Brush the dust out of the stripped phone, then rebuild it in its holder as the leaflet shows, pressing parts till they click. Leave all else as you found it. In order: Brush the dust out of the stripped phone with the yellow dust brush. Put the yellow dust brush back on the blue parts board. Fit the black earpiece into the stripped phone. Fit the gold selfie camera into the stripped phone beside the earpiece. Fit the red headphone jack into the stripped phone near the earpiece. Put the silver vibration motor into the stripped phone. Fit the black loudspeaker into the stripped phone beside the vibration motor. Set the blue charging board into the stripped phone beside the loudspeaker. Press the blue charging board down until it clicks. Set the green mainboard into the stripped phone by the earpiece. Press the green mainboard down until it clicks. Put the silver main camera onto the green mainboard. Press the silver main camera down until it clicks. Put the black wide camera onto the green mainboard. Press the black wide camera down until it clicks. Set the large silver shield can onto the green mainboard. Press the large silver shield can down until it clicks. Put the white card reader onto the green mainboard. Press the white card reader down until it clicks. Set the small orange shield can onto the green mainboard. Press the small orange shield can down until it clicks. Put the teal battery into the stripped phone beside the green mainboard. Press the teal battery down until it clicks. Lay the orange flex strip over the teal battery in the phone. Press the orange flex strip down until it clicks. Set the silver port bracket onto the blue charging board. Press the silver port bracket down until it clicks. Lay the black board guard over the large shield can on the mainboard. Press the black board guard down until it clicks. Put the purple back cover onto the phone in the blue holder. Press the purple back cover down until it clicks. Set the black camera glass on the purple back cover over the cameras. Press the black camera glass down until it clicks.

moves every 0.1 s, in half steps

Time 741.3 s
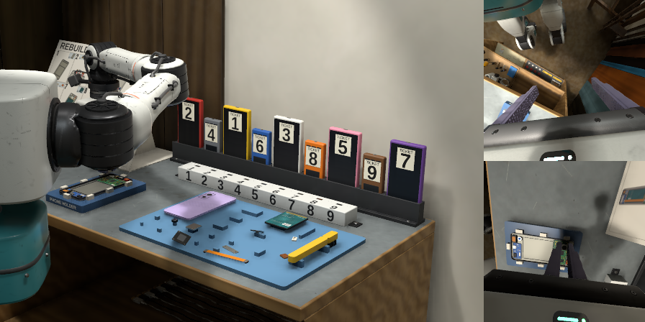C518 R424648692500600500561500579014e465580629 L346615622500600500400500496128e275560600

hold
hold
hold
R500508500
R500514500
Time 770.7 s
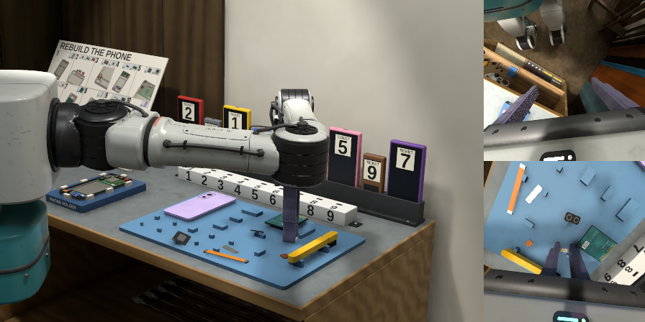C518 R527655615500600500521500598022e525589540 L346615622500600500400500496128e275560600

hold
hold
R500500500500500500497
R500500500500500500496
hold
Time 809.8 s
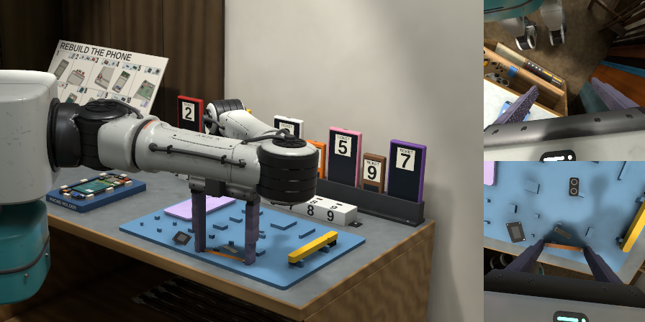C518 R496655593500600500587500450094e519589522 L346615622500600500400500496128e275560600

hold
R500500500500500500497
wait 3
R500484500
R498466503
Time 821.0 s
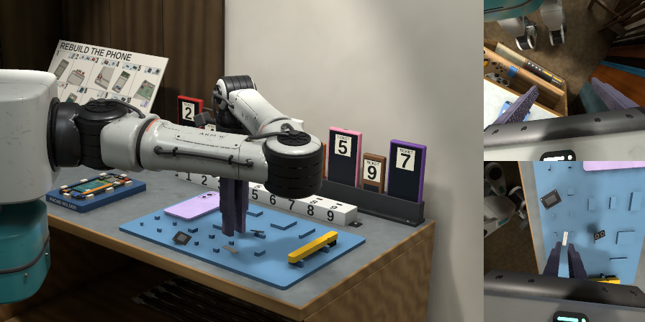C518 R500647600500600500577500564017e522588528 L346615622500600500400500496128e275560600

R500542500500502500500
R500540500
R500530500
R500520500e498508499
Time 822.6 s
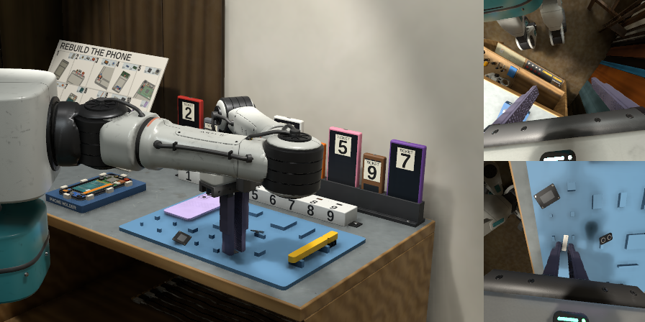C518 R500656599500600500577500563017e522588528 L346615622500600500400500496128e275560600

hold
hold
R500506500500500500497
hold
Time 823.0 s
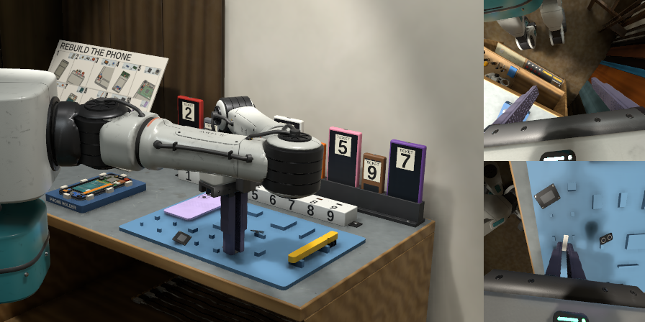C518 R500656599500600500577500563011e522588528 L346615622500600500400500496128e275560600

R500506500500500500497
hold
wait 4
R500490500
R498472503
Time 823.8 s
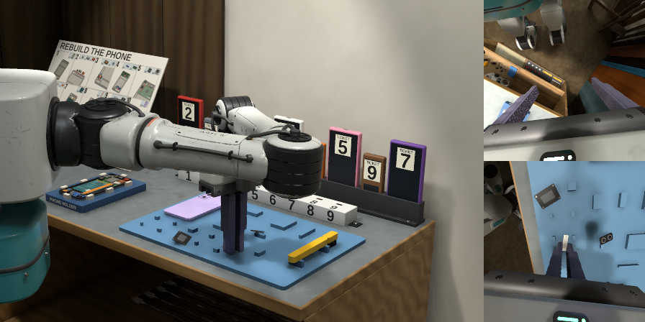C518 R500655599500600500577500563010e522588528 L346615622500600500400500496128e275560600

R481456514500498500500
R461450527500496500500
R440462542500496500500
R425480554500494500500
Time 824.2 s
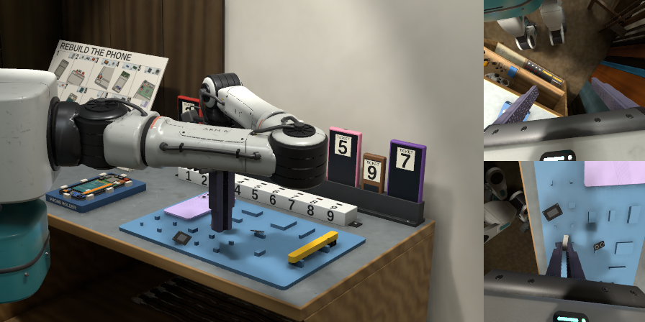C518 R492645605500600500576500565010e525587539 L346615622500600500400500496128e275560600

R418492557500494500500
R417498559500494500500
R417500559501494503500
R416500558501494503500
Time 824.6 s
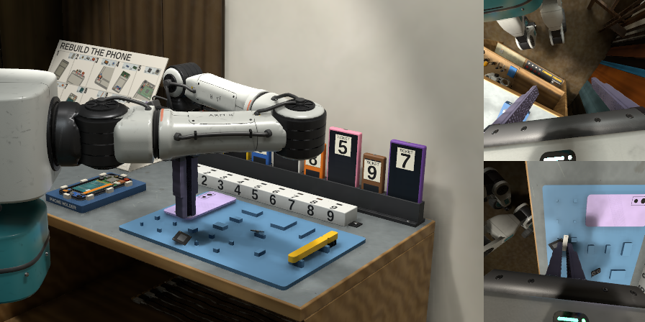C518 R473644618500600500573500568010e525584565 L346615622500600500400500496128e275560600

R416500558502494501500
R417500559502494501500e463490607
R417500559502494501500e454486601
R417500559502492501500e445488598
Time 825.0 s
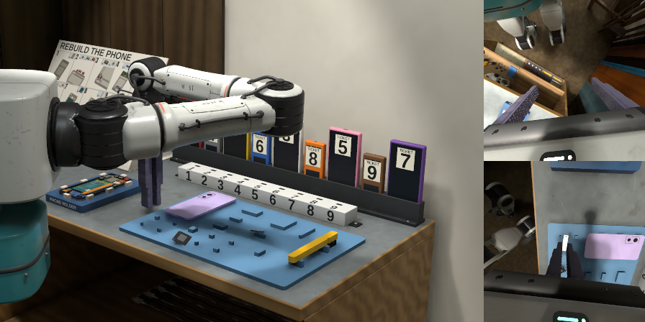C518 R455644631500600500570500572010e517582590 L346615622500600500400500496128e275560600

R417500559500492500500e443492589
R417500559502494501500e436494582
R417500559502494501500e431492575
R417500559502494501500
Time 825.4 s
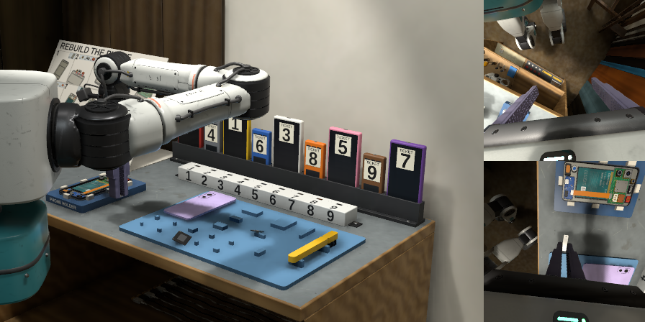C518 R439644643500600499566500575010e502580609 L346615622500600500400500496128e275561600

R417500559502494501500
R418502557502494501500
R429504552502494501500
R443508542
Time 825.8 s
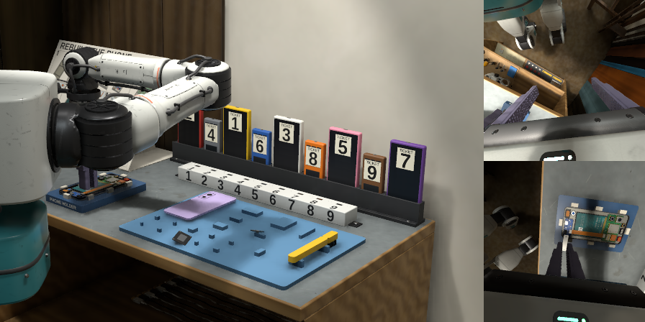C518 R419645657501600499562500578010e485580622 L346615622500600500400500496128e275560600

R467514526502498501500
R487516513502498501500
R497510505
R500504500
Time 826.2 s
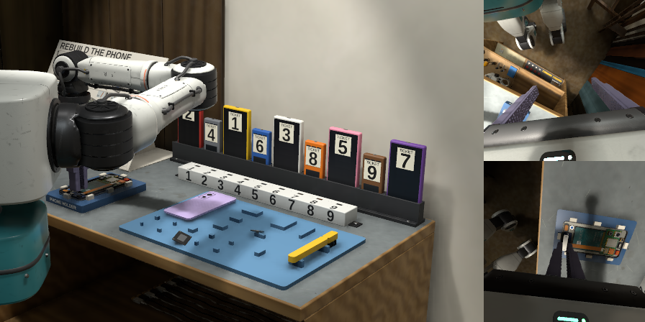C518 R414648661500600499561500579010e479581625 L346615622500600500400500496128e275561600

R501500498502500501500
R500500500
R500502500
R500508500
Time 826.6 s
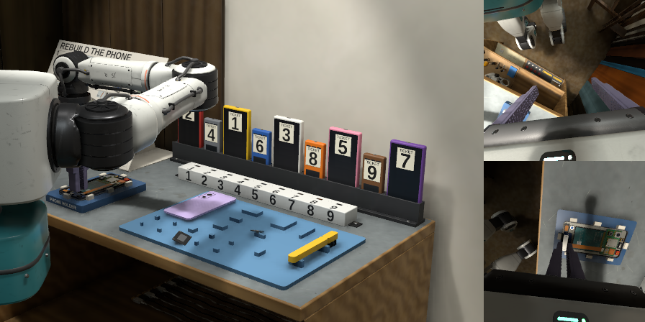C518 R414648660500600500561500579010e480581624 L346615622500600500400500496128e275561600

R502514501
R502514501
R500510500
hold
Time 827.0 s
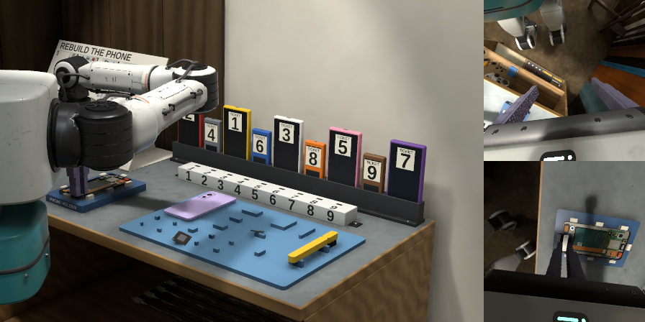C518 R414651660500600500561500579010e480582624 L346615622500600500400500496128e275561600

R500502500
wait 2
R500500500500500500504
hold
R500496500
R500484500
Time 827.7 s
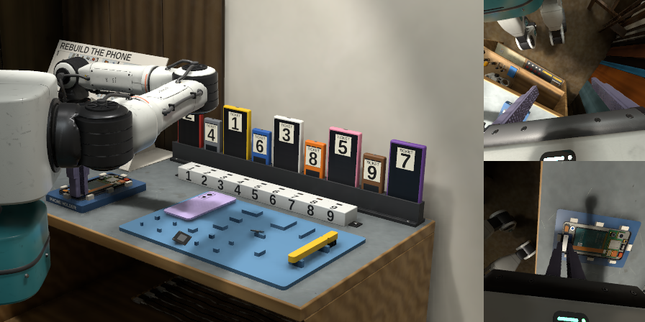C518 R414651660500600500561500579014e480582624 L346615622500600500400500496128e275561600

R500472500
R500480500
R500494500
hold
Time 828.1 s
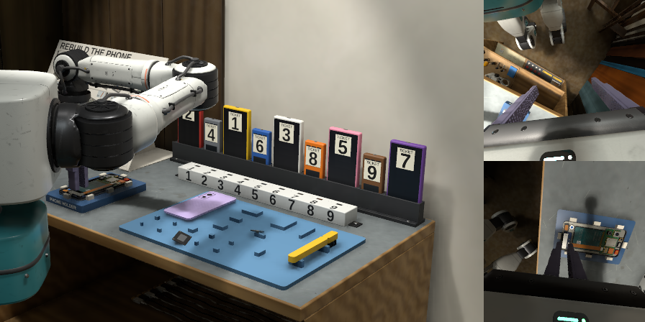C518 R414647660500600500561500579014e480581624 L346615622500600500400500496128e275561600

hold
R500500500500500500486
hold
hold
hold
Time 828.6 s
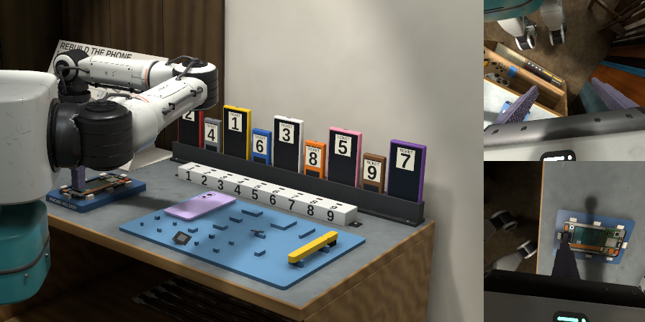C518 R414647660500600500561500579000e480581624 L346615622500600500400500496128e275561600

R495504504
R489510510
R489514510
R494514506
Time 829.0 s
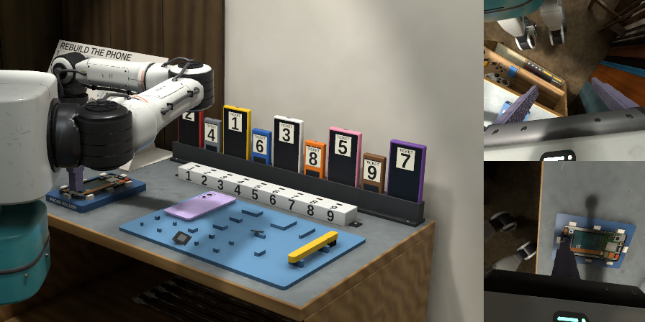C518 R412649662500600500561500579000e478582625 L346615622500600500400500496128e275561600

R499512502
R500510500
R500512500
R500514500
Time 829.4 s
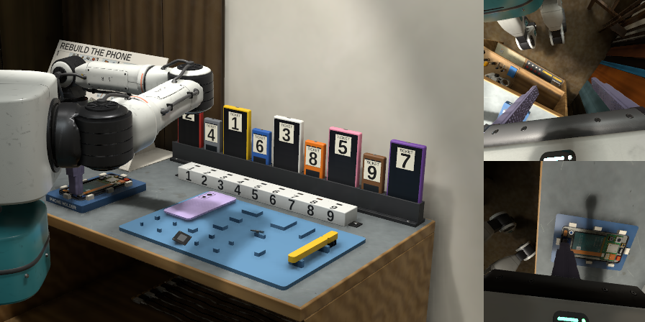C518 R412651662500600500561500579000e478583625 L346615622500600500400500496128e275561600

R500520500
R500528500
R500530500
hold
R500522500
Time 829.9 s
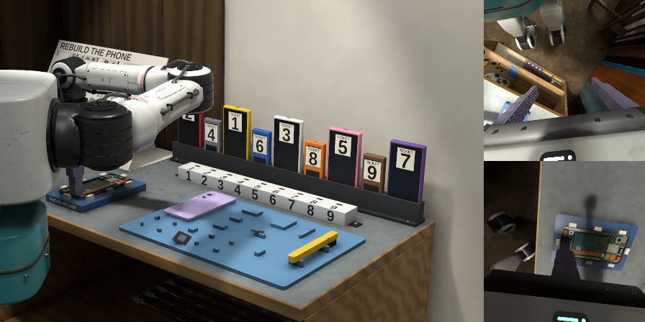C518 R412651662500600501561499579000e478583625 L346615621500600501400500496128e275561600

R500510500
R500502500
hold
hold
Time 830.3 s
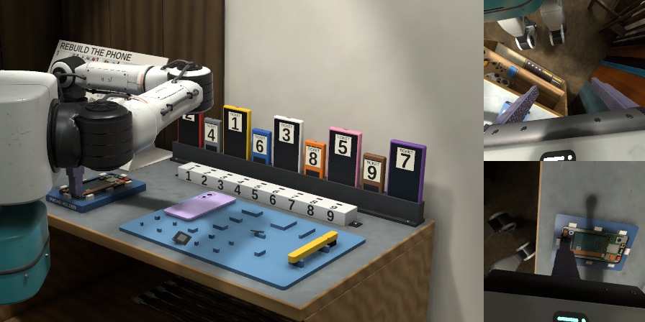C518 R412651662500600500561500579000e478583625 L346615622500600500400500496128e275561600

hold
hold
R505484496500498500540
R514466490501498503540
R538466470503494507540
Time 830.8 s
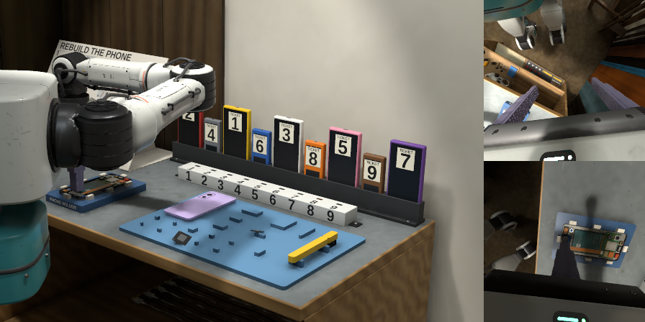C518 R413648662500600500561500580000e480581624 L346615622500600500400500496128e275561600

R564480448506488509540
R579492439507484512540
R582498434506484513525
R584502432504484512500e600504403
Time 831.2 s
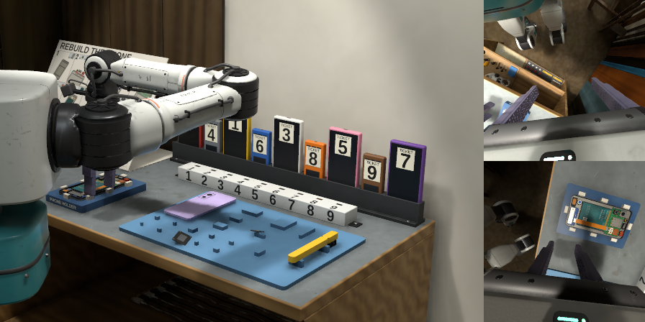C518 R430644649490599506552500585050e502582610 L346615622500600500400500496128e275561600

R582500434504484512500 Le501492498
R582500434504484512500
R585502433504484512500
R585502433501484513500
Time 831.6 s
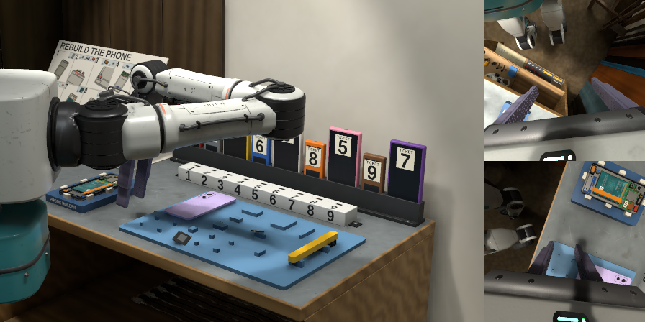C518 R448645634480598509541500591050e521584582 L346615622500600500400500496128e275560600

R582500434501484513500
R582500434502484511500
R583500437504486512500
R575500441501486513500
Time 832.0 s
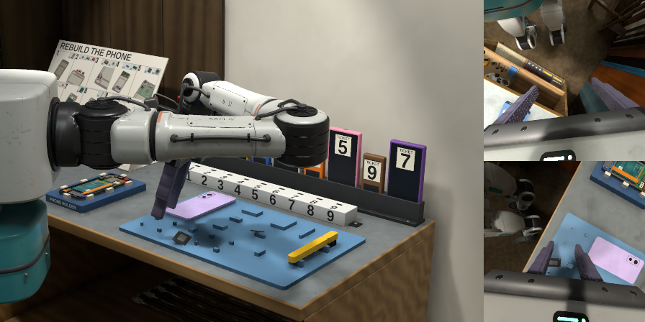C518 R466644619469595509530501595050e526585549 L346615622500600500400500496128e275560600

R563502450501488510500
R545506467500490504500
R526510481499494502500e496504473
R511508490499498502500e499506490
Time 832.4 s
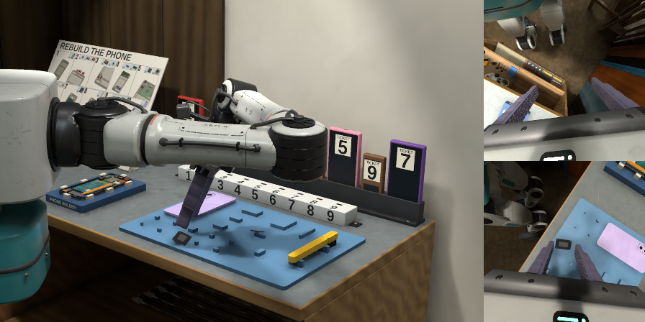C518 R476645611463593507523502597050e524585535 L346615622500600500400500496128e275560600

Re499504497
hold
hold
R494518501501500498500
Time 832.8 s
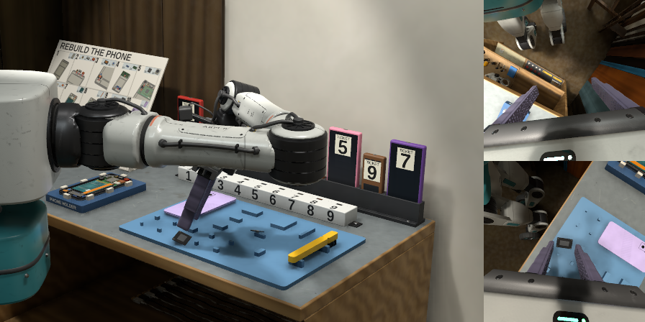C518 R477646611463593507523502597050e524586534 L346615622500600500400500496128e275560600

R490536501500500496500
R489536502
R491526504
R493518500
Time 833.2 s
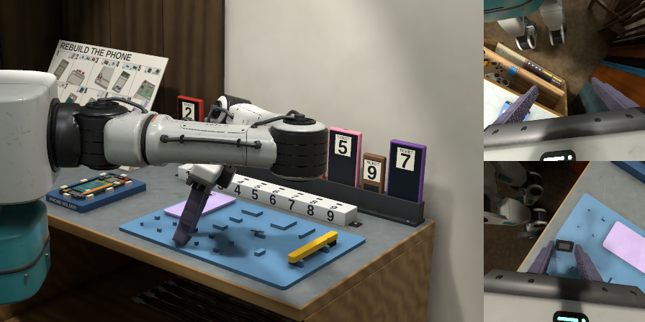C518 R475653611465593507523502597050e524585536 L346615622500600500400500496128e275560600

R496512500
R499508502
hold
R500500500
hold
R500500500500502500497
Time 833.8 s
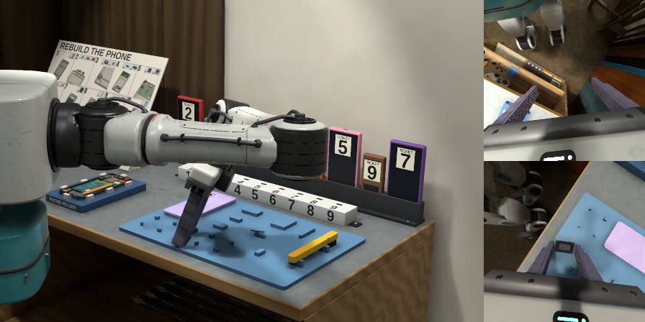C518 R474654611465593507523501597050e524585537 L346615622500600500400500496128e275560600

hold
hold
hold
R500500500500500500497
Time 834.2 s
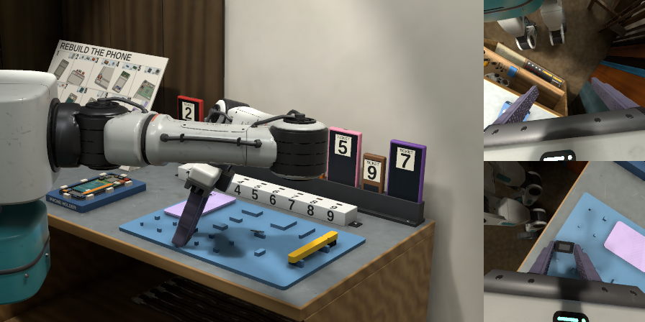C518 R474654611465593507524501597047e524585536 L346615622500600500400500496128e275560600

hold
R500500500500500500497
hold
hold
hold
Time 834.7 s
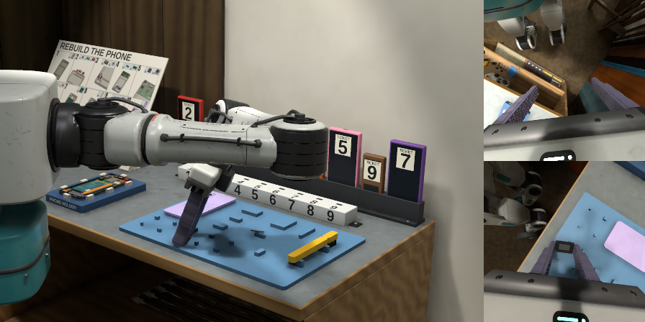C518 R474654611465593507524501597044e524585536 L346615622500600500400500496128e275560600

R500484500
R497466505501498498500
R484458525500488496500
R470460550499478494500
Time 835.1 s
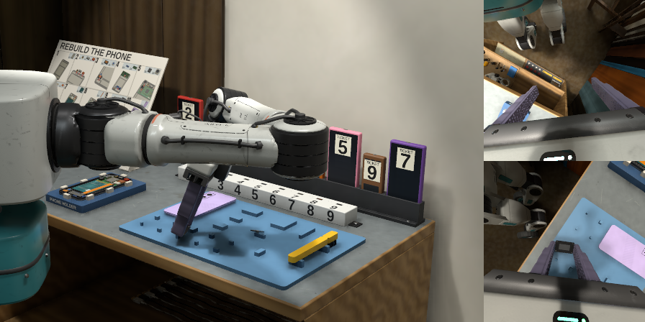C518 R473648614466594507520500598043e525585540 L346615622500600500400500496128e275560600

R459474571498468492500
R449488584499462487500
R446496589501460487500
R445498590503460488500e463492643 Le500498500
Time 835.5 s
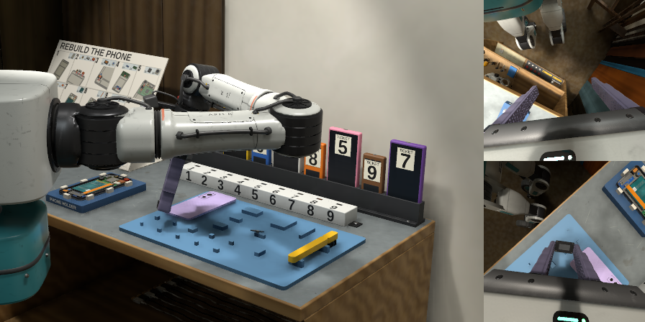C518 R462644631473596497493501600043e524585572 L346615622500600500400500496128e275560600

R447500590503460488500e451490632
R446500591506462487500e441492619
R445502590506462487500e429490611
R446500591508460488500
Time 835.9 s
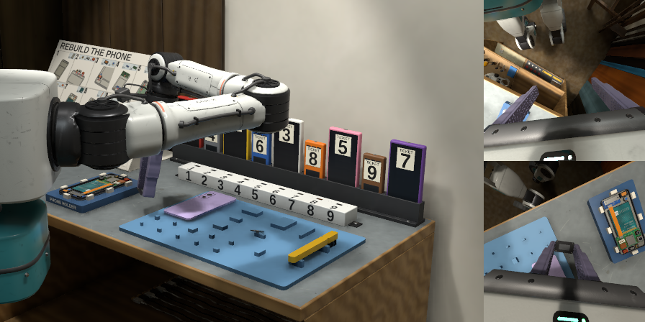C518 R450645651484598492463501593043e510583600 L346615622500600500400500496128e275560600

R446498591509460489500
R447500590509460489500
R449502591509460489500
R449502591511460490500
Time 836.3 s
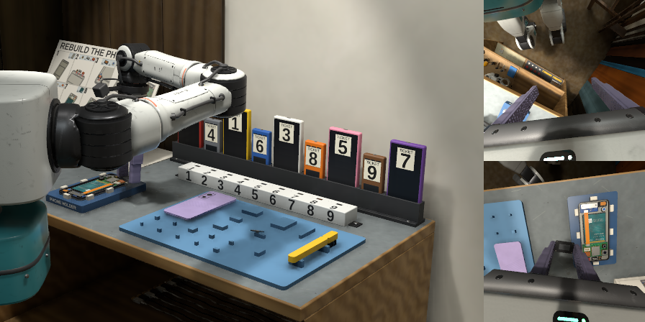C518 R439644671495600494437501577043e491582618 L346615622500600500400500496128e275560600

R454504580512466493500
R464506565510472495500
R479512541508482495500
R493516519504492498500
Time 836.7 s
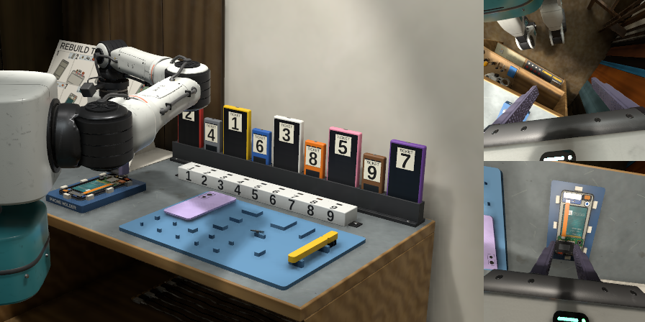C518 R430646685500600499422501562043e476582626 L346615622500600500400500496128e275560600

R500512507
hold
hold
R500500500502500501500
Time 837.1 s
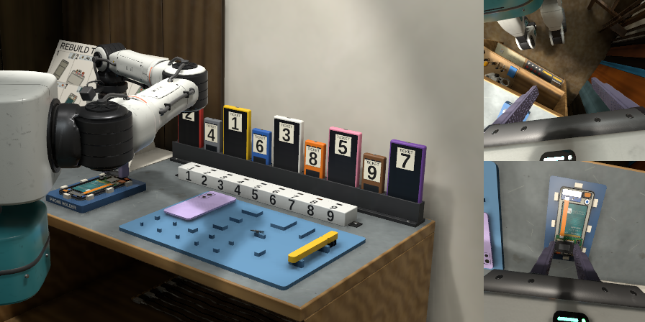C518 R430647686500600499421501561043e475582626 L346615622500600500400500496128e275560600

hold
hold
R502508501
R502516501
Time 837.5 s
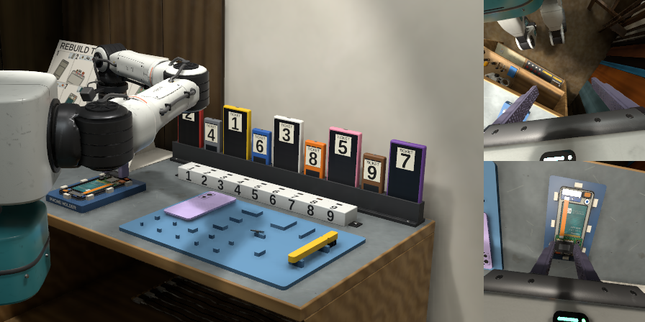C518 R430648686500600500421500561043e476583626 L346615622500600500400500496128e275560600

R500516500
R500510500
hold
R500502500
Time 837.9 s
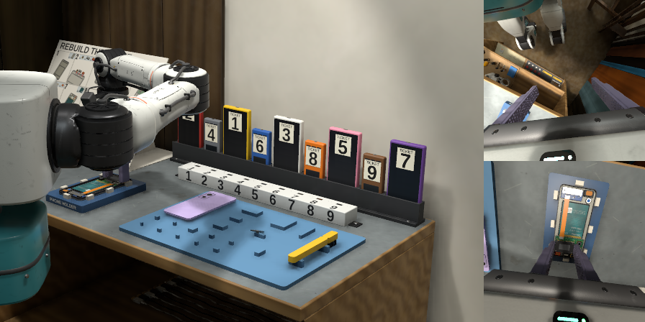C518 R430650686500600500421500561043e476584626 L346615622500600500400500496128e275560600

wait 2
R500500500500500500504
hold
R500496500
R500484500
R500472500
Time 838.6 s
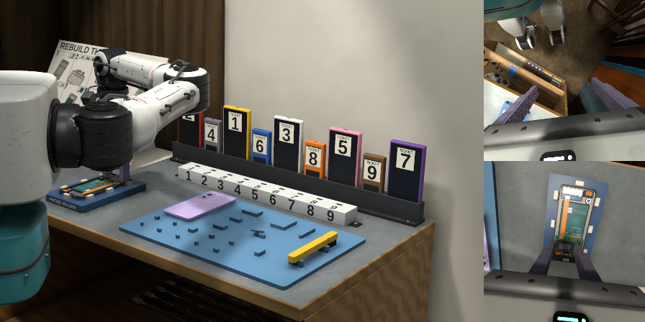C518 R430649686500600500421500561047e476583626 L346615622500600500400500496128e275560600

R500480500
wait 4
R500500500500500500460
R500500500500500500460
R500500500500500500460
